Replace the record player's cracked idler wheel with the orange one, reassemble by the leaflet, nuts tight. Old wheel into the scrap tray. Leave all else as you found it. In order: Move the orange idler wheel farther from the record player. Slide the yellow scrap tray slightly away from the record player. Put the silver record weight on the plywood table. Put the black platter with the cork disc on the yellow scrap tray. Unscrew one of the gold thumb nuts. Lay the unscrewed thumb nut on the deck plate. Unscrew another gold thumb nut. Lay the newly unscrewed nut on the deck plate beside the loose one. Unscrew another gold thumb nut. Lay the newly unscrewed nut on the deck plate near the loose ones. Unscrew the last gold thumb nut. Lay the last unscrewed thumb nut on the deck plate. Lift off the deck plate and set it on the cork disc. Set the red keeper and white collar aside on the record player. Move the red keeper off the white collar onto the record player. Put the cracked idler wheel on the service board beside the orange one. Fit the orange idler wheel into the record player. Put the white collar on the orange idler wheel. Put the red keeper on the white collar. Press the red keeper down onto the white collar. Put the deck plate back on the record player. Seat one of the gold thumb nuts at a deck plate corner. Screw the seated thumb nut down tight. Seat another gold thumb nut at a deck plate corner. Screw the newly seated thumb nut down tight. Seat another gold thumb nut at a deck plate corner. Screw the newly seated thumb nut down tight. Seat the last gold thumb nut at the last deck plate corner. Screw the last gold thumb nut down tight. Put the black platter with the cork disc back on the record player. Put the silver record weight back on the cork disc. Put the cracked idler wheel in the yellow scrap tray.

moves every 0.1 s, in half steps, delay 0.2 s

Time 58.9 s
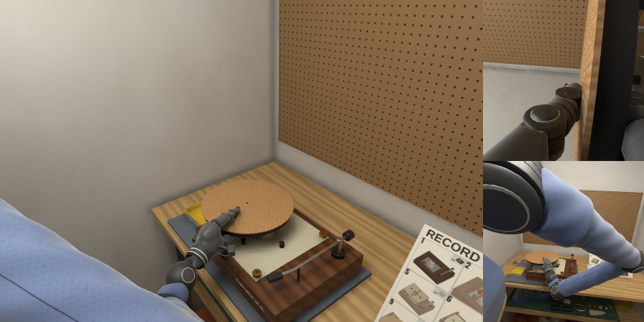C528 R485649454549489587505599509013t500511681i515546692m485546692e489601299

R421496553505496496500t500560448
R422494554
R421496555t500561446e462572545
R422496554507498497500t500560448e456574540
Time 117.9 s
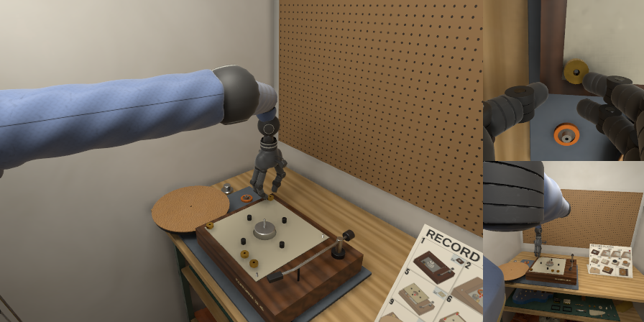C528 R520670508499600499418499443033t500473677i515532679m485525678e492547410

R426502520i500499500
R426496570
R471498582
R527506552t500504499
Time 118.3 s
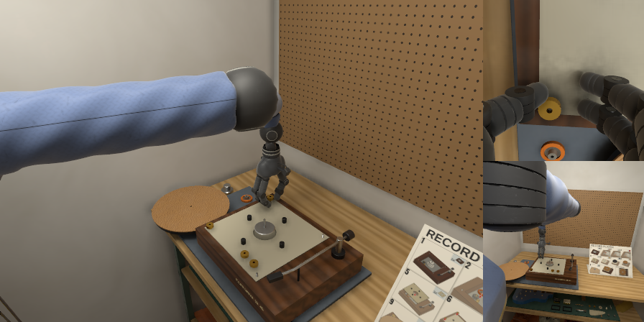C528 R518670499500600500418500443032t500471677i515525678m485526678e497546399

R569500484t500501500
R567498422e533490440
R525500413
R470504448
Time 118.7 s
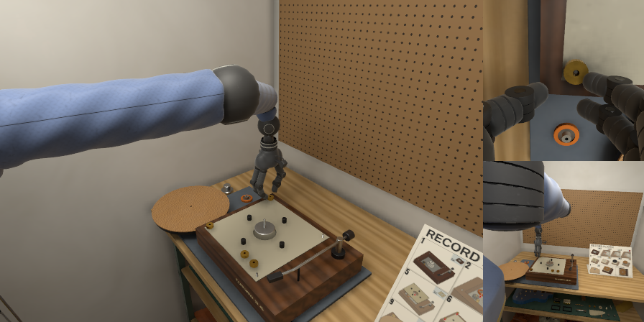C528 R520669508499600499418499443033t500473677i515532679m485526678e492548410

R427502518
R424496569
R469498581
R527506552t500505499
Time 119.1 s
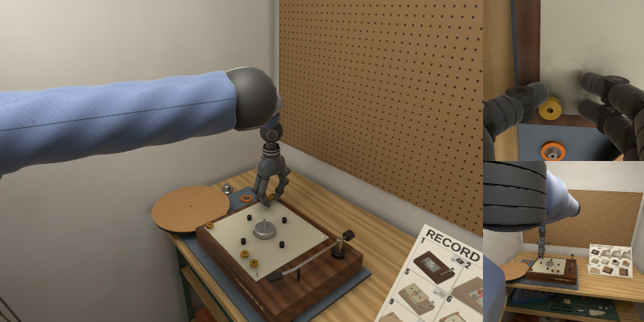C528 R518670499500600500418500443033t500471677i515526678m485526678e497546400

R570500482t500501500
R569498423
R525500413e542486420
R467504449
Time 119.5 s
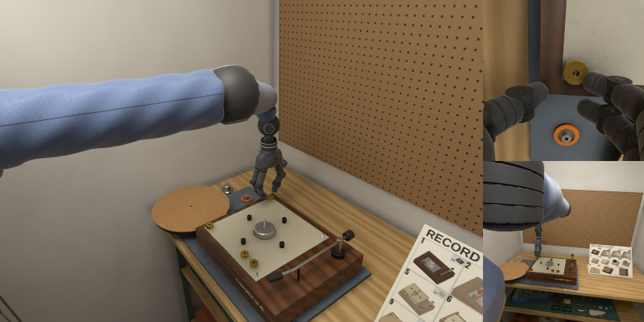C528 R520669508499600499418499443033t500473677i515532679m485526678e492547410

R426500520
R424496569
R470498579
R530506552t500504499
